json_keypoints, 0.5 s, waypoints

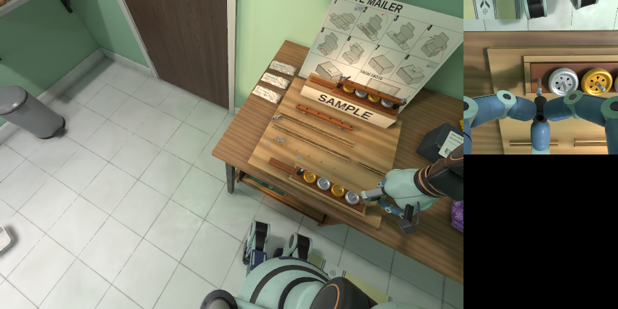R 246 -112 104, 0 0 -100, 67 74 1, 10, tips 0 -13 132, 11 6 132, -11 6 132. Base. Camera 36 228 615, 39 12 -91, 29 -96 0
{"arm": {"points": [245.9, -112.7, 224.3, 236.5, -123.2, 104.2, 256.4, -101.2, 104.4], "thumb": [0.0, -13.4, 131.7], "index": [10.7, 5.7, 131.8], "middle": [-11.4, 6.2, 131.9]}, "base": [0.0, 0.0, 0.000]}

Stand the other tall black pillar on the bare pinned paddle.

{"arm": {"points": [244.6, -113.1, 224.8, 237.3, -120.5, 104.8, 250.6, -105.6, 104.8], "thumb": [0.0, -11.1, 130.3], "index": [6.8, 3.9, 129.2], "middle": [-6.9, 4.4, 129.0]}, "base": [0.0, 0.0, 0.001]}
